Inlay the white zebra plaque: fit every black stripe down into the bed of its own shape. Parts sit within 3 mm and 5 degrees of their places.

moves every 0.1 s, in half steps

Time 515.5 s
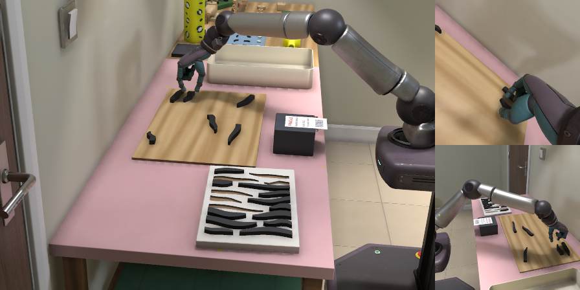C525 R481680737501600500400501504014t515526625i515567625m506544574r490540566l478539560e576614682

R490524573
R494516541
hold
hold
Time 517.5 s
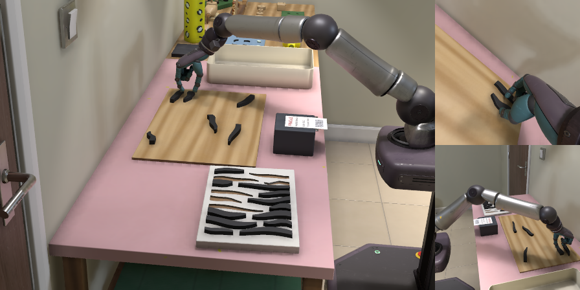C525 R480683744500600500400500505014t515526625i515567625m506544574r490540566l478539560e573619688

R510522499
R506522500
R502518501
R502514501t500507500i500495500
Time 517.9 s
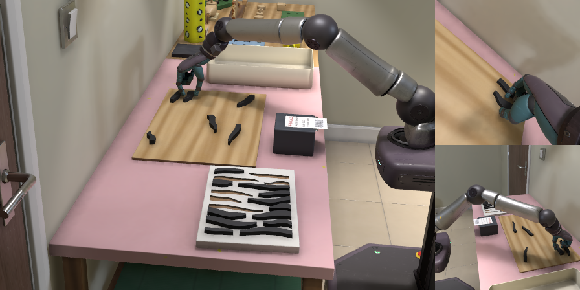C525 R481686744500600500400500505014t515526625i515567625m506544574r490540566l478539560e573619688

R502508500
R502504500t500506500i500495500
R502502500t500506500i500495500
Rt500503499i500497499
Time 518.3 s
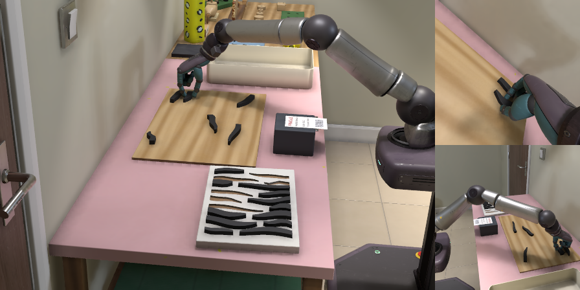C525 R481687744500600500400500505005t515533625i515562626m506544574r490540566l478539560e573620688

Rt501507498i501493498m500500499r500500499l501500499
Rt501509497i501491497m500500497r500500497l501500497
hold
Rt501509497i502491497m500500497r500500497l501500497
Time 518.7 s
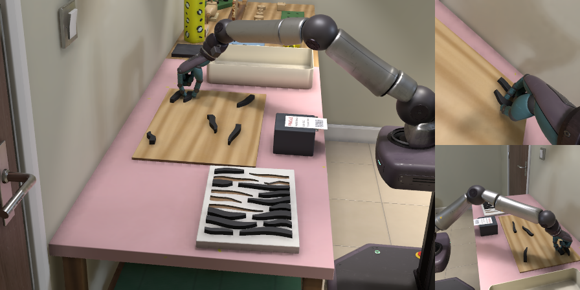C525 R481687744500600500400500505004t515534624i515561625m506544571r490540563l479539557e573620688

R502496500m500500497r500500497l501501497
R502482500m500500497
R503466495i501491498m500500497r500500497l500500498
R505454470500492500500m500500497l500500498
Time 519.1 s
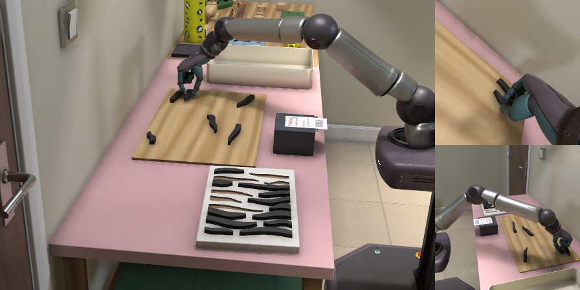C525 R481685744500600500400500505004t515534624i516561626m507544568r490540560l479539554e573619688

R510454440500484500500m500500497r500501497l500500498
R515462403500474500500e525460452
R519470378500466500500i501491497m500500497l500501499e531454443
R520478361500462500500r499501499e534454438
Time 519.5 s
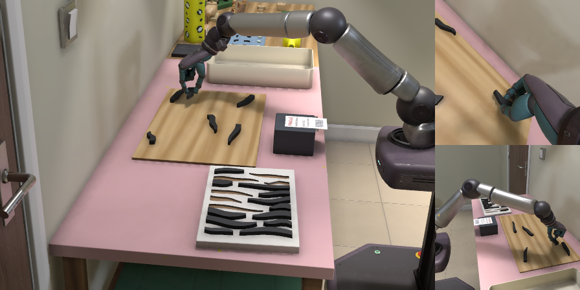C525 R483679729500600500400500491004t515533624i516561626m507544564r490541557l479540552e577613682

R523482354500460500500e537454441
R523486354500458498500e538458445
R524488351498458499500m500501499r500501499l500501499e537462451
R522490352498458499500e536468454
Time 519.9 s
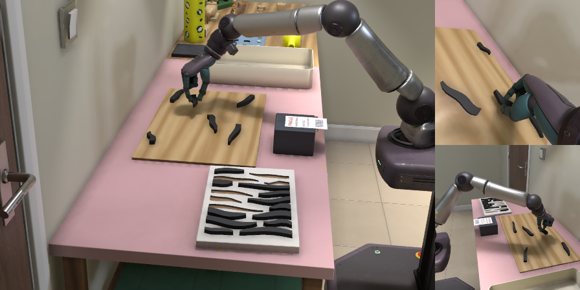C525 R486677707500600500405500470004t515533624i516561625m507545563r490542557l478541551e583606673

R522492352498460500500e534472456
R522492352500458500500e533476459
R524492351500458500500e531480459
R524494351500458500500
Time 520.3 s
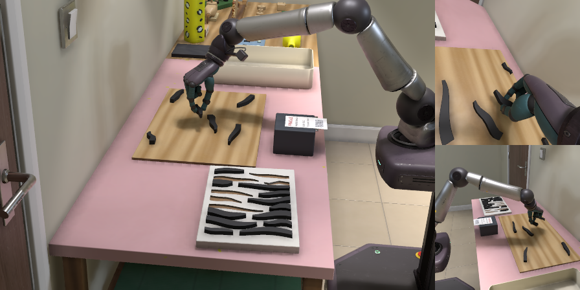C525 R490676684500600500414500449004t515533624i516561625m507545562r490542556l478542551e589602666

R524496351500458500500
R522496352498460500500
R522496352498460500500
R522498352498460500500e512498464
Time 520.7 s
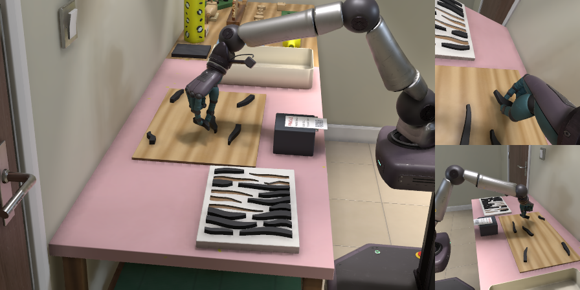C525 R493676661500600500427500432004t515533624i516561625m507545562r490542556l478542551e593599661

R523498354500458500500e507502461
R523498354500458500500e503506462
R523498354500458500500e499510463
R523500354500458500500e497514464
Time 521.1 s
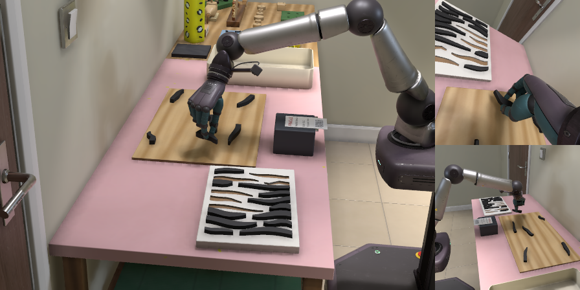C525 R497676638500600500444500417004t515533624i516561625m507545562r490542556l478542551e594600655

R524500351498458500500e493520463
R524502351498458500500e488524462
R524502351498460500500e485528458
R523504354500460500500
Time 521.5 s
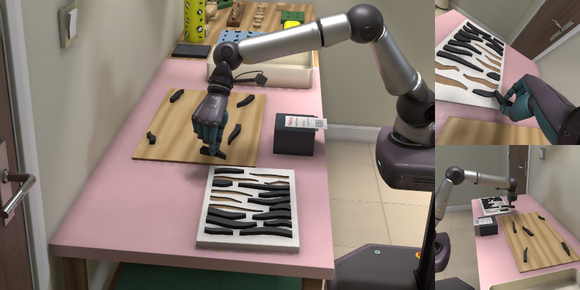C525 R500676615500600500463500407004t515533624i516561625m507545562r490542556l478542551e593603649

R522504352500460500500
R523508354500460500500
R523508356498460500500
R522512367498462500500
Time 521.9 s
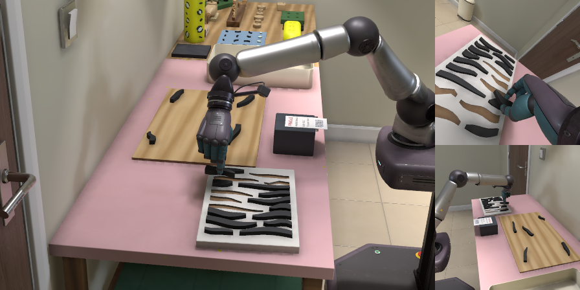C525 R504678592500600500484500401004t515533624i516561625m507545562r490542556l478542551e589609643

R520514384498466500500
R516516409498474500500
R512518435498482500500
R507512463
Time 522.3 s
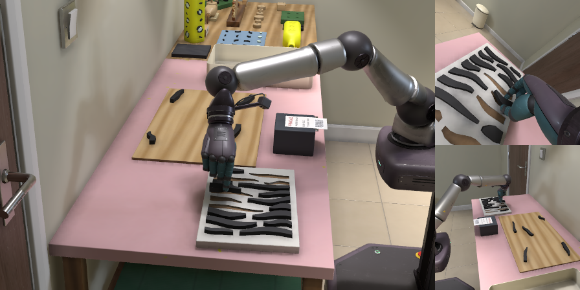C525 R506681578500600500498500400004t515533624i516561625m507545562r490542556l478542551e585617637

Rt502509498r500501499
R503502495500498500500
Re499508490
hold
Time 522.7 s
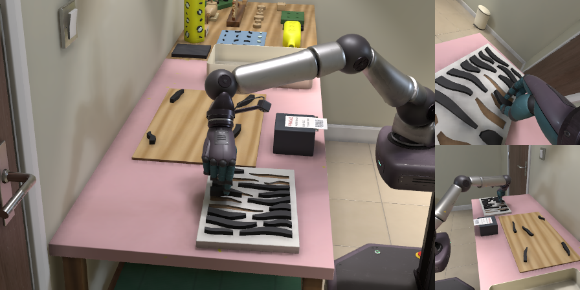C525 R506682577500600500499500400005t515533625i516561625m507545562r490543556l478542551e584619636

hold
hold
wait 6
R503496503
hold
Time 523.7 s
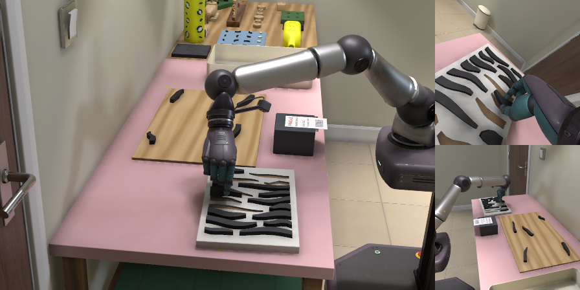C525 R506681577500600500499500400005t515533625i516561625m507545562r490543556l478542551e585619636

hold
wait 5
R500506502500502500500
R501512504500504500500
R501516504
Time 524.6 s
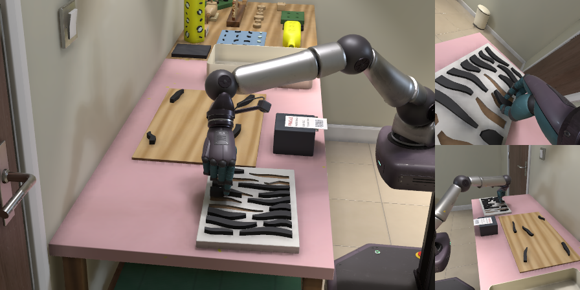C525 R506682577500600500499500400005t515533625i516561625m507545562r490543556l478542551e585619636

R503514503
R502512501
R502512501
R502514501
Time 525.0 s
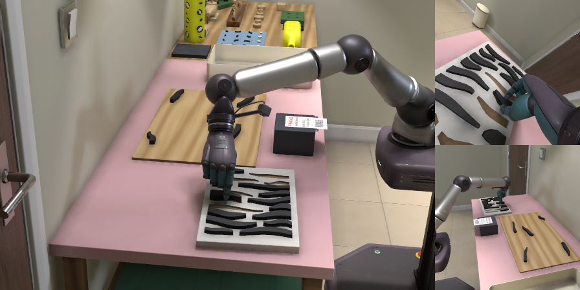C525 R506685577500600500498500400005t515533625i516561625m507545562r490543556l478542551e585619635

R502514501
R502510501
hold
R500506502
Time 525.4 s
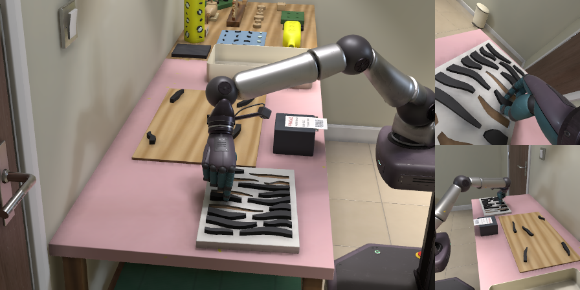C525 R506686577500600500498500400005t516533625i516561625m507545562r490543556l478542551e585619635

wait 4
R502502501t500505499i501495499
R502498501t500501500i500499500
R502496501t500498500i500502500
Rt500496500i499504500
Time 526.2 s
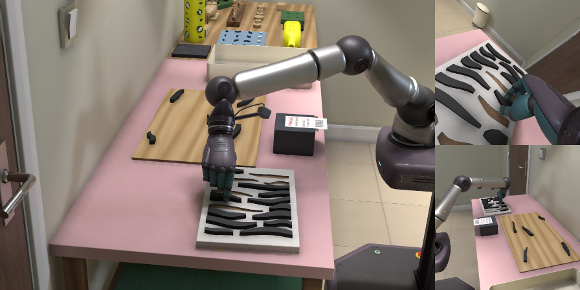C525 R506686577500600500498500400007t516531625i516562626m507545562r490543556l478542551e584619635

R503490503t500496500i500504500
R503482503i500502500
R502474501t500498500m500499503r500498502l500499502
R500470502500502500500m500498507r500499503l500499503
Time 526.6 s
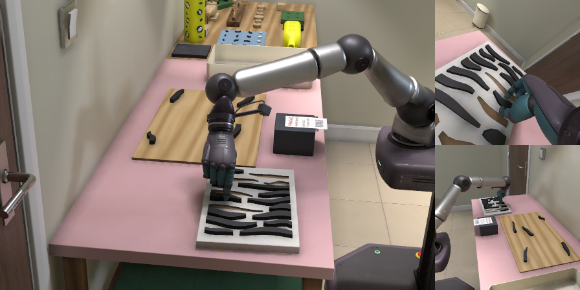C525 R506683577500600500498500400012t515528625i515565626m507545564r490542557l478541552e585619636

R498476500500514500500i500501500m500497505r500498507l501497504
R494486500500530500500t500503500i500499500m499500509r500499509l501498507
R495492497500560500500t500504499i500498499m499501505r500499506l501499505
R498498499500588500500t500502500i500499500m500501505r500500503l500500504e576450466
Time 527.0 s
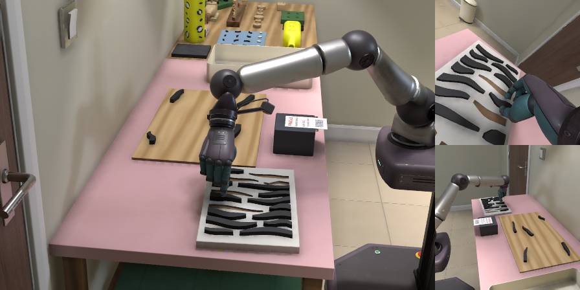C525 R505682577501600500479500402008t516531624i516564625m506544573r490540565l479539559e587616635

R500496500500608502500t500502500i500498500m500500501l500501501
R503498503500618502500r500500499l500501500
R501496504500622502500t499500500r500500501l501500500e606490415
R501496504500624502500m500500501r500500501
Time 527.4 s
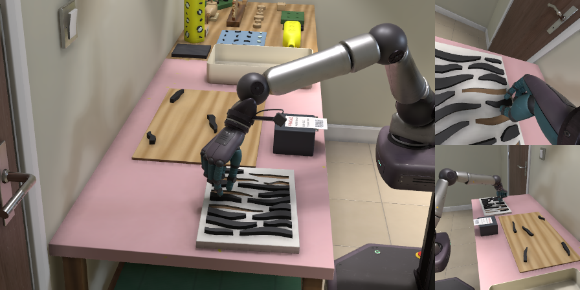C525 R505682577502600501426502432007t515531625i516563625m506543574r490540566l479539559e602609627

R500494502500624502500l500500501
R500494500501622504500
R502492500501606504500
R502494500501584504500e536580423
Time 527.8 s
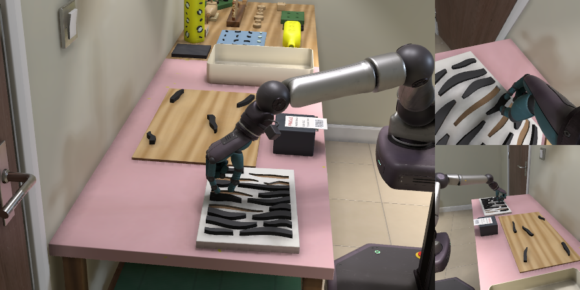C525 R505682577502600500401502487007t515531625i516563625m506543575r490540566l479539560e615617611

R502502500501554504500
R502512500
R502520500
R502522501
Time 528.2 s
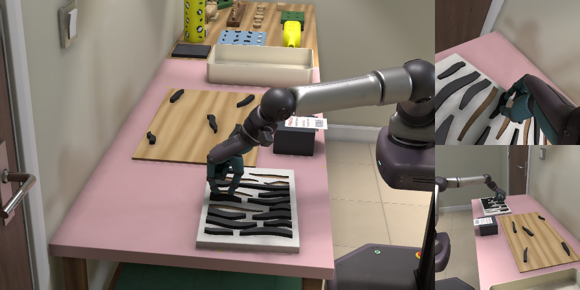C525 R505683577500600500400500505007t515531625i516562625m506543575r490540566l479539560e617625605

R502526501500502500500
R504532501i499501500
hold
R502532501t501499500
